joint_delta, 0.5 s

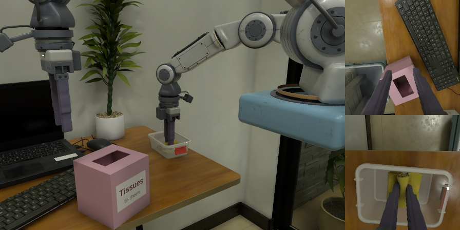R joints -31 83 40 0 57 -54, 790 122 773, 0 0 -100, -100 8 0, 12. L joints 45 34 100 0 46 -135, 595 502 972, 0 0 -100, 100 0 0, 41. Torso joints 739. Camera 42 627 1134, 79 -55 -27, -57 -82 0

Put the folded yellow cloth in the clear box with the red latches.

R500503497500499500520
